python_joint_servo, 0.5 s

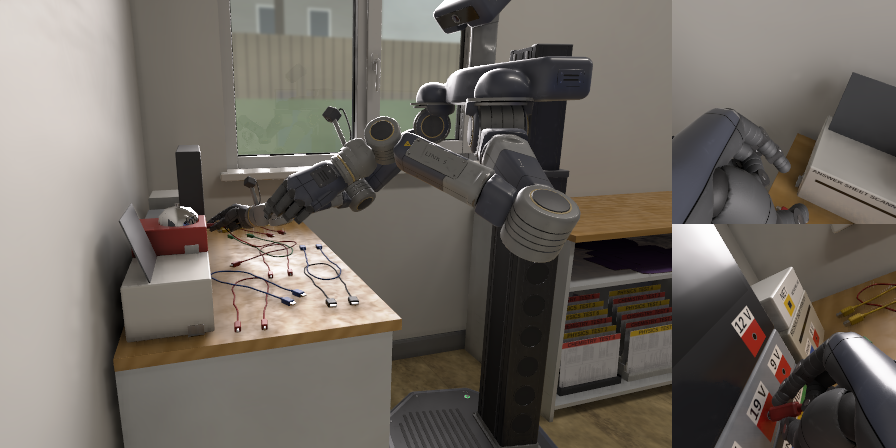R joints 15 48 -64 56 -35 -72 162, 729 -221 862, 92 -2 -39, 3 -99 11, 0, tips 2 40 121, 17 57 125, 6 44 67, -10 42 59, -21 40 54. L joints 75 65 -79 121 33 -70 105, 529 268 996, 56 -47 -69, -65 -76 -1, 18, tips 15 -24 124, 16 -70 125, 6 -43 75, -10 -40 66, -22 -39 60. Torso joints 521. Base. Camera 519 1120 1175, -11 -97 -23, -99 12 0
right.servo_j([0.258, 0.840, -1.110, 0.974, -0.610, -1.253, 2.830])
right.gripper.move(0.000)
right.move_thumb(0.002, 0.040, 0.121)
right.move_index(0.017, 0.057, 0.125)
right.move_middle(0.006, 0.044, 0.067)
right.move_ring(-0.010, 0.042, 0.059)
right.move_little(-0.021, 0.040, 0.054)
left.servo_j([1.313, 1.141, -1.374, 2.109, 0.582, -1.217, 1.839])
left.gripper.move(0.018)
left.move_thumb(0.015, -0.024, 0.124)
left.move_index(0.016, -0.070, 0.125)
left.move_middle(0.006, -0.043, 0.075)
left.move_ring(-0.010, -0.040, 0.066)
left.move_little(-0.022, -0.039, 0.060)
torso.move(0.521)
base.move(0.000, 0.000, 0.000)

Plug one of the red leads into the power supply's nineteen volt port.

right.servo_j([0.327, 0.816, -1.143, 1.034, -0.616, -1.180, 2.773])
right.gripper.move(0.011)
right.move_thumb(0.018, 0.028, 0.125)
right.move_index(0.015, 0.064, 0.125)
right.move_middle(0.006, 0.044, 0.072)
right.move_ring(-0.010, 0.040, 0.068)
right.move_little(-0.021, 0.039, 0.059)
left.servo_j([1.315, 1.141, -1.373, 2.114, 0.583, -1.219, 1.840])
left.move_thumb(0.015, -0.023, 0.124)
left.move_index(0.015, -0.070, 0.125)
left.move_little(-0.021, -0.039, 0.060)
base.move(0.000, 0.000, -0.001)
